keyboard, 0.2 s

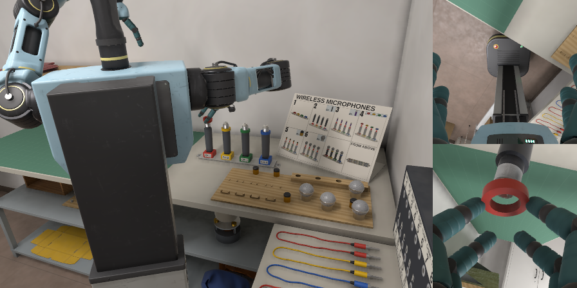R -80 448 1344, -54 75 38, -32 23 -92, 36, tips 18 -25 131, 19 27 131, -19 17 129, -19 -16 129. L -342 103 1158, 0 100 0, 99 0 14, 112, tips 19 66 131, 19 -66 131, -19 -66 131, -19 66 131. Base. Camera 1441, -3 40 91, 100 6 0

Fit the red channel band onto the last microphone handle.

R> f4 w1 x15
